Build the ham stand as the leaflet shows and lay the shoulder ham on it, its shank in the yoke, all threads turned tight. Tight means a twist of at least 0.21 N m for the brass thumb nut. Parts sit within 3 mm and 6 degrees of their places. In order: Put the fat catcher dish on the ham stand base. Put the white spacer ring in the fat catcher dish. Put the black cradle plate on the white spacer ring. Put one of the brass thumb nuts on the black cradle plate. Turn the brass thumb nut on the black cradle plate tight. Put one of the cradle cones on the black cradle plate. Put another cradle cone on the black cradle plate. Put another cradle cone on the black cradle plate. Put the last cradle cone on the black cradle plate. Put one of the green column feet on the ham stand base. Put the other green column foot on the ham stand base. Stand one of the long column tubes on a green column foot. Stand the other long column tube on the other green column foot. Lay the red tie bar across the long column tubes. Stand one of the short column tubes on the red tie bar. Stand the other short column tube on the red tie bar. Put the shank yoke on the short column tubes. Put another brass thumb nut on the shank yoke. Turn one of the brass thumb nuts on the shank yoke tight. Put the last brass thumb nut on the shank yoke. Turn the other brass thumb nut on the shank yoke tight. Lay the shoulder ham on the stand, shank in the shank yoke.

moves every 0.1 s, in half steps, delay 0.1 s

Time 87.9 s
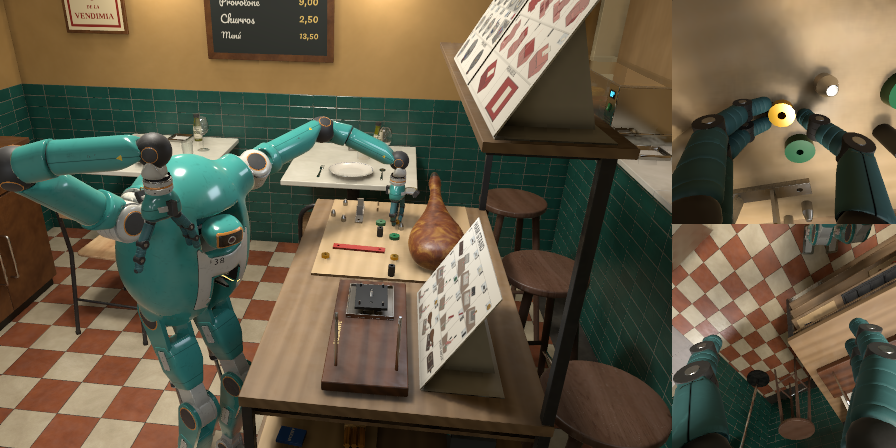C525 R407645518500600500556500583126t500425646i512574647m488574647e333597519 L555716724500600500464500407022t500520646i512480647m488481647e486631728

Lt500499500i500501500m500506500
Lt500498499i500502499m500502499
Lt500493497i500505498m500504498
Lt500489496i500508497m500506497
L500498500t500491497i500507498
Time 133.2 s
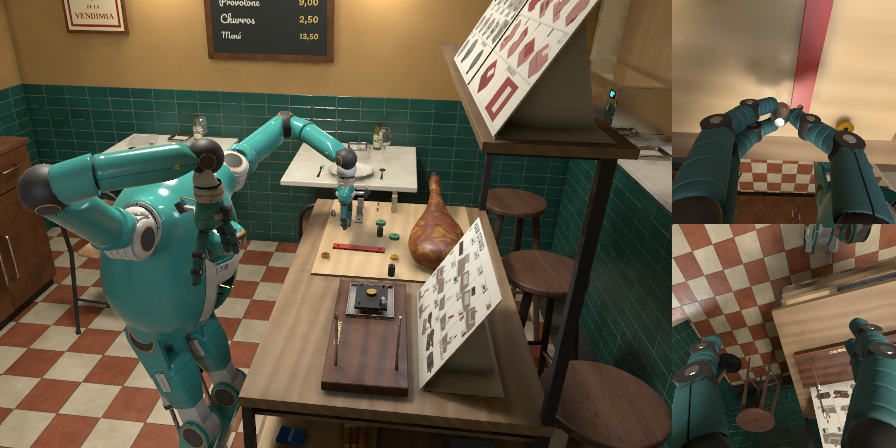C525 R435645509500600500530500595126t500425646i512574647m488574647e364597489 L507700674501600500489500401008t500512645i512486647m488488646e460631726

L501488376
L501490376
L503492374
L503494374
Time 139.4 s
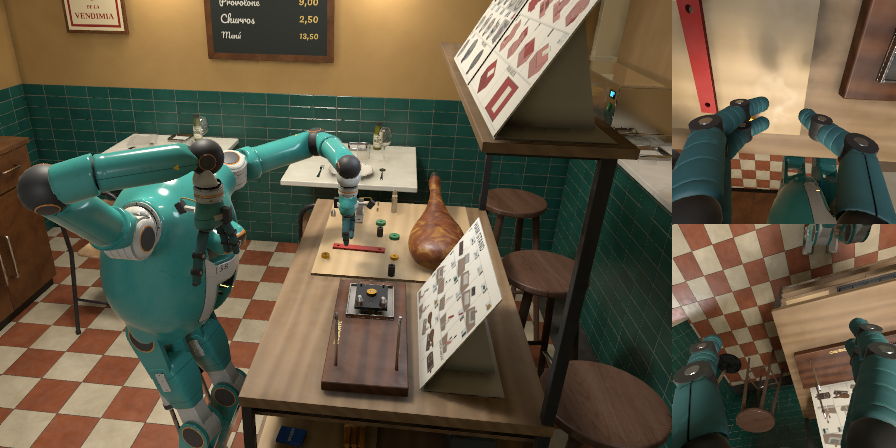C525 R435646509500600501530500595126t500425646i512574647m488574647e364597489 L508693644501600502490502400030t500524646i512477647m488477646e478635710

L487506625
L487504625
L487506625498500500500
L487508623
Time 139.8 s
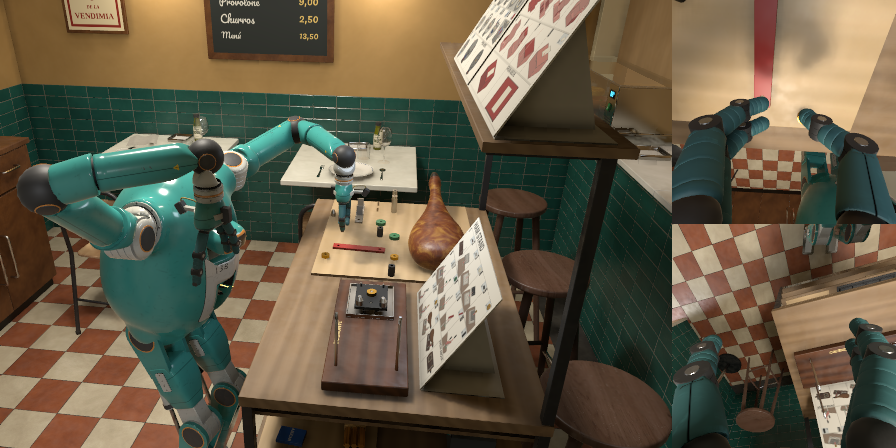C525 R435645509500600500530500595126t500425646i512574647m488574647e364597489 L504694671501600501490501400030t500524646i512477647m488477646e457629727

L487508623
L487510625
L487512625
L487512625500502500500e433474512
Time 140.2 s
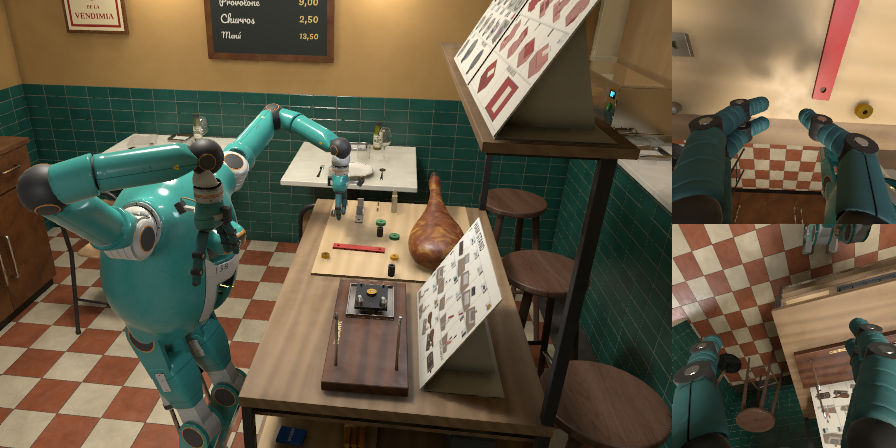C525 R435645509500600500530500595126t500425646i512574647m488574647e364597489 L501696698500600501490501400030t500524646i512477647m488477646e439620733

L487512623e443482509
L487514623
L485516621
L488516615500500500500
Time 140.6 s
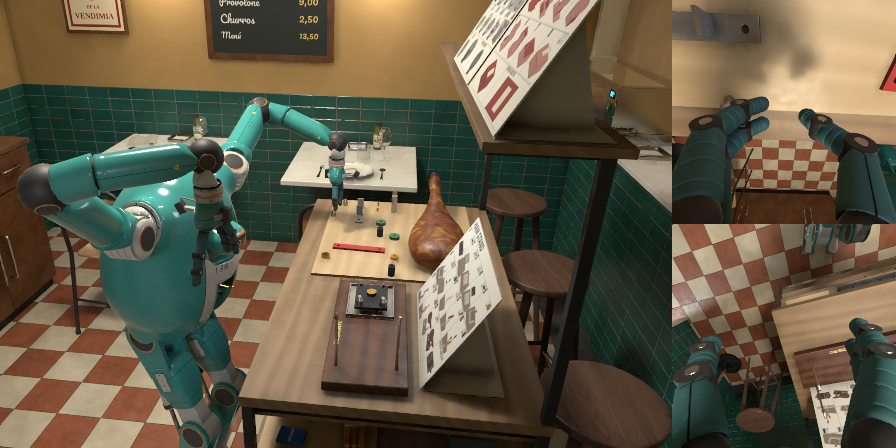C525 R435645509500600500530500595126t500425646i512574647m488574647e364597489 L498699724500600500489500401030t500524646i512477647m488477646e429616734

L489516598
L492514574
L496508544
L497504518
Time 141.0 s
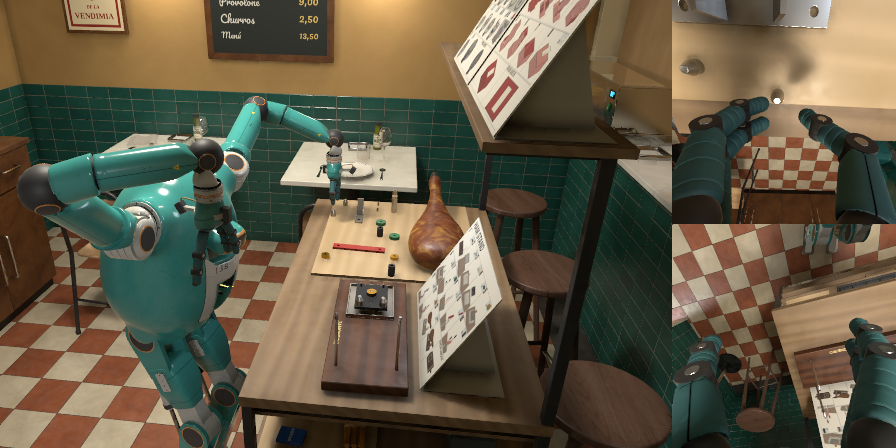C525 R435645509500600500530500595126t500425646i512574647m488574647e364597489 L496701740500600500489500401030t500524646i512477647m488477646e427616734

hold
hold
hold
L500522498t500499500i500501500m500501500
L500544496
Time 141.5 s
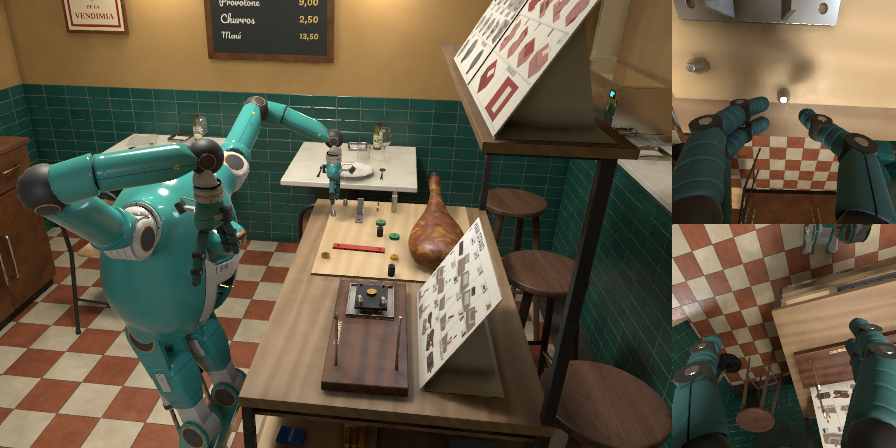C525 R435645509500600500530500595126t500425646i512574647m488574647e364597489 L496702741500600500489500401030t500524646i512477647m488477646e428616734

L500556496
L500554498
L498544500
L498532500
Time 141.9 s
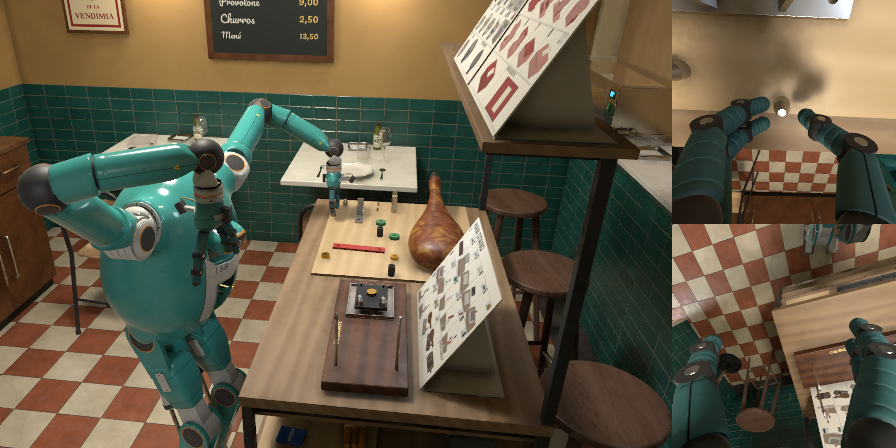C525 R435645509500600500530500595126t500425646i512574647m488574647e364597489 L495713740500600500489500401028t500523646i512478647m488478646e432619735

L500516500
hold
hold
Lt500495500i500505500m500504500
hold
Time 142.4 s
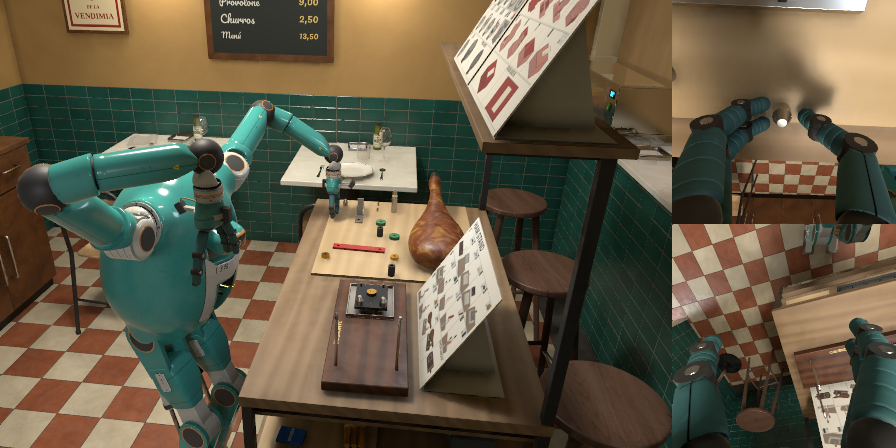C525 R435645509500600500530500595126t500425646i512574647m488574647e364597489 L495716741500600500489500401028t500523646i512478647m488478646e433619735

Lt500495500i500505500m500504500
Lt500495500i500505500m500505500
Lt500495500i500505500
Lt500495500i500505500m500504500
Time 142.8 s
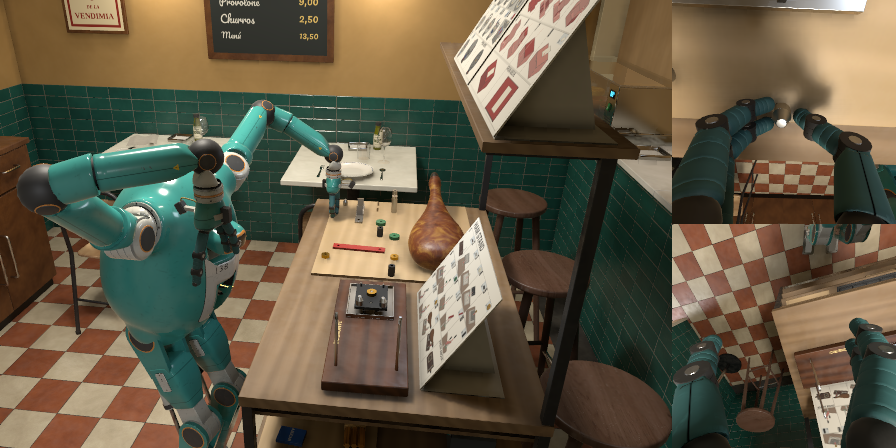C525 R435646509500600500530500595126t500425646i512574647m488574647e364597489 L496716740500600500489500401016t500517646i512484647m488483646e433619735

Lt500495500i500505500m500505500
Lt500499500i500501500
Lt500498499i500502499m500501500
Lt500493497i500505498m500503498
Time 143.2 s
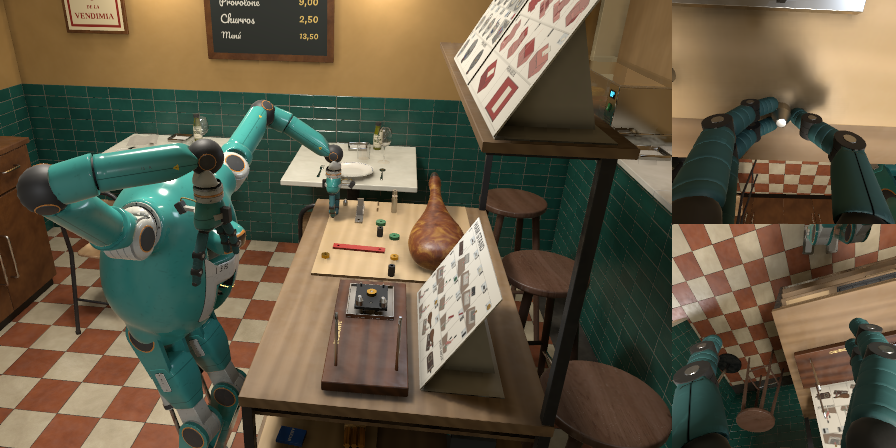C525 R435646509500600500530500595126t500425646i512574647m488574647e364597489 L495716740500600500489500401011t500515646i512486647m488487647e433619735

Lt500488495i500509497m500506497
Lt500485494i500511496m500509496
L500492500
L500474500t500488495i500511496
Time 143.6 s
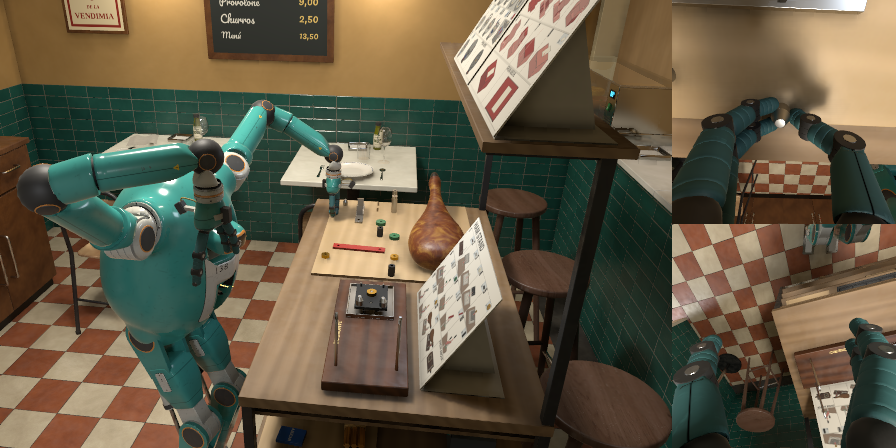C525 R435645509500600500530500595126t500425646i512574647m488574647e364597489 L495716740500600500489500401008t500512645i512487647m488487646e432619735

L505458482
L511452453500502500500e486498501
L516458421500504500500
L524468393500506500500
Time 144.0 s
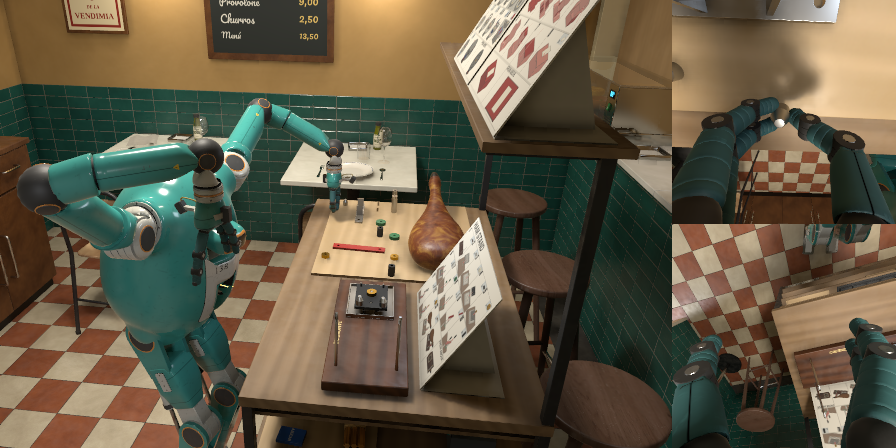C525 R435646509500600500530500595126t500425646i512574647m488574647e364597489 L497708734500600500488500401008t500512645i512487647m488487646e430618735

L527476379500506500500
L527482375498506502500
L525482375498506502500
L525484375500506500500
